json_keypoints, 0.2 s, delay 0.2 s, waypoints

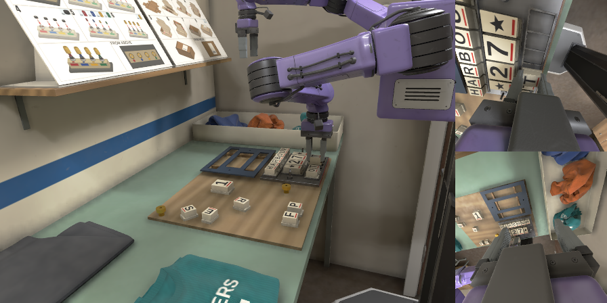R 596 -215 399, 0 0 -100, 0 -100 0, 94. L 302 -57 71, 0 0 -100, -100 -4 0, 33. Base. Camera 118 952 452, 43 -84 -33, -90 -44 -5
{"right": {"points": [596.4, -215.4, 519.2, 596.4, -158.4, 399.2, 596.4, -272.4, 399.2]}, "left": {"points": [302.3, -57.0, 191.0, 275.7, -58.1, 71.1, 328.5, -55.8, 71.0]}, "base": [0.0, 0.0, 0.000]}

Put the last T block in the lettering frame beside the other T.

{"right": {"points": [596.7, -214.8, 519.2, 596.8, -157.8, 399.2, 596.8, -271.8, 399.2]}, "left": {"points": [302.5, -56.4, 164.9, 280.6, -57.2, 44.9, 324.3, -55.6, 44.9]}}
